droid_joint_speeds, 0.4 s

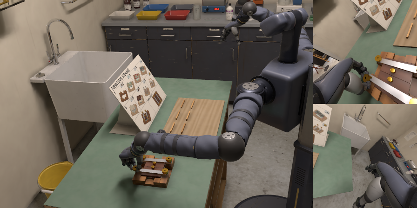R joints 97 54 -63 107 -106 97 -131, 537 -247 293, 0 0 -100, 100 0 0, 96, tips 15 -12 123, 21 106 124, 4 106 125, -13 107 122, -28 104 102. L joints 90 118 -97 95 107 -50 -30, 309 649 59, 0 0 -100, -100 0 0, 17, tips 15 -32 124, 24 -65 126, 5 -62 125, -10 -43 56, -22 -42 51. Torso joints 657. Base. Camera -607 1228 966, 68 -54 -50, -65 -75 -8

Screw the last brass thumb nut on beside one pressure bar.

[0.00, 0.00, 0.00, 0.00, 0.00, 0.00, 0.00, 0.00, 0.000, 0.000, 0.000, 0.000, 0.000, 0.000, 0.000, 0.000, 0.000, 0.000, 0.000, 0.000, 0.000, 0.000, 0.000, 0.31, -0.53, -0.21, -0.94, 0.73, -1.22, -2.14, 0.98, 0.000, 0.000, 0.000, 0.000, 0.000, 0.000, 0.000, 0.000, 0.000, 0.000, 0.000, 0.000, 0.000, 0.000, 0.000, 0.000, 0.000, 0.000, 0.000]
